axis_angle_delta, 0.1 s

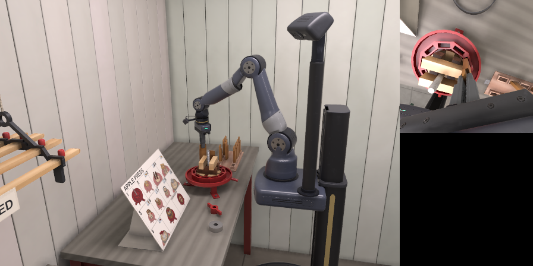R 468 -109 209, 0 0 -100, 58 -81 0, 5. Base. Camera 20 1513 817, 26 -92 -31, -96 -26 -3

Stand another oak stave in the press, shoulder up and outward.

position: 0.0 -0.1 -0.4; gripper: 0.0
base: 0.0 0.0 0.0
